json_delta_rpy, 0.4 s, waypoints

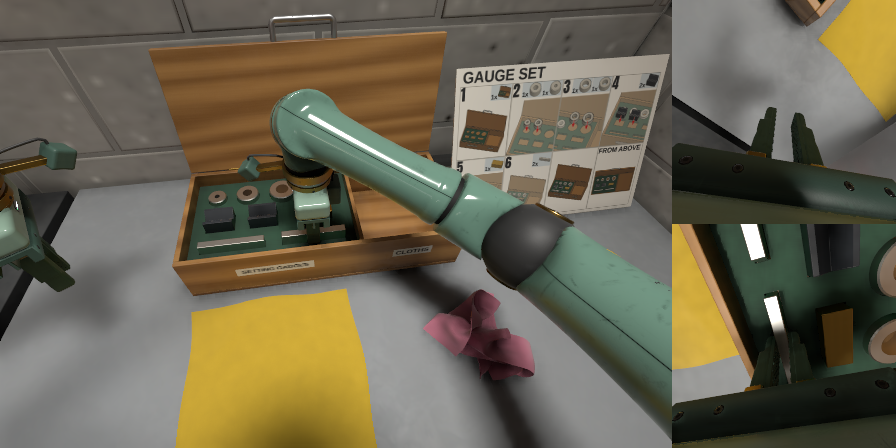R 499 39 90, -1 0 -100, 99 14 -1, 13. L 368 352 170, -1 -1 -100, -78 -63 2, 20. Base. Head 0 50. Camera 155 0 520, 64 0 -77, 0 -100 0

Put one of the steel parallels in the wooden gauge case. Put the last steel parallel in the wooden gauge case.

{"right": {"position": {"x": 0.0, "y": -0.9, "z": -0.1}, "grip": 0.25}, "left": {"position": {"x": -0.2, "y": 0.0, "z": 0.1}}}
